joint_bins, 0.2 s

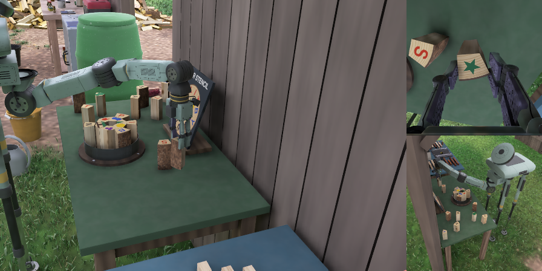R joints 21 111 95 46 71 101 -83, 695 -466 163, 0 0 -100, 27 -96 0, 45. Torso joints 585. Base. Camera 232 -1570 775, 40 80 -44, 90 -43 4

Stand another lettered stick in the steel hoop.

118 140 118 138 123 139 161 82 128 128 128 128
